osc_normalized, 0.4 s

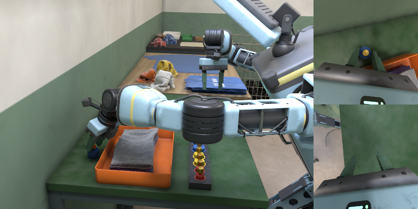R 345 -246 156, -4 14 -99, 94 34 1, 61. L 734 168 47, 46 -21 -87, -41 -91 0, 37. Base. Camera 395 1073 530, 13 -93 -33, -99 -15 2

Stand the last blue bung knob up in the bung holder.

[0.000, 0.000, 0.000, 0.000, 0.000, 0.000, -0.10, 0.002, 0.002, -0.001, 0.000, 0.000, 0.000, 1.00, 0.000, 0.000, 0.000]
